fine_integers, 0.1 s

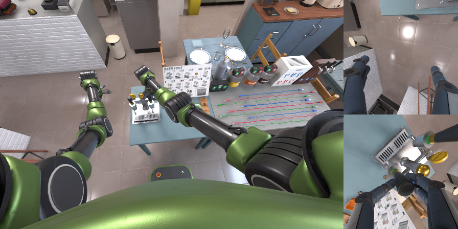R 644 99 1041, 17 23 -96, 54 79 28, 19, tips 0 -18 144, 12 18 146, -12 19 146. L 689 443 1044, 45 16 -88, -89 4 -45, 126, tips 0 75 145, 12 -74 147, -12 -74 147. Base. Head -6 63. Camera 100 -4 1816, 45 -5 -89, -10 -99 0
64448,9906,104082,8976,28796,4103,1934,0,-1792,14392,1151,1843,14624,-1152,1861,14627,68866,44267,104403,-18924,18926,-2874,12610,0,7518,14543,1151,-7409,14653,-1152,-7409,14653,0,0,0,-1013,10998

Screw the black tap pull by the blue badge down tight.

64450,10011,104126,16499,24584,3530,447,0,910,12972,1152,-409,13680,-1152,-367,13686,68849,44291,104402,-18919,18921,-2880,12610,0,7519,14542,1152,-7410,14652,-1151,-7410,14652,-1,7,0,-1039,10998
